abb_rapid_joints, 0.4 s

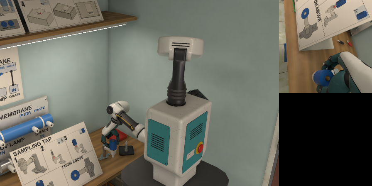R joints 31 5 78 19 -93 -43, 529 -238 904, -19 -20 -96, 69 67 -27, 36, tips 16 21 124, 24 72 125, 6 72 125, -10 42 56, -22 42 51. Torso joints 446. Base. Camera -558 873 1902, 58 -71 -40, -77 -64 3
MoveAbsJ [30.5,5.0,77.7,19.0,-92.7,-43.2], vmax, fine, tool0;
g_MoveTo 36.1;
Set_thumb [15.7,21.0,124.2];
Set_index [23.7,72.1,125.2];
Set_middle [6.3,72.0,125.3];
Set_ring [-9.7,41.8,56.5];
Set_little [-21.7,41.6,51.2];
Set_torso [446.4];
Set_base [0.0,0.0,0.0];

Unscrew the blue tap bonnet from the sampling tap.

MoveAbsJ [40.1,4.6,62.8,25.0,-107.1,-98.2], vmax, fine, tool0;
g_MoveTo 21.7;
Set_thumb [14.2,38.8,120.3];
Set_index [22.5,62.5,123.2];
Set_middle [6.3,63.2,122.9];
Set_ring [-10.5,42.4,55.8];
Set_little [-21.1,40.8,51.7];
Set_base [0.1,0.1,0.0];
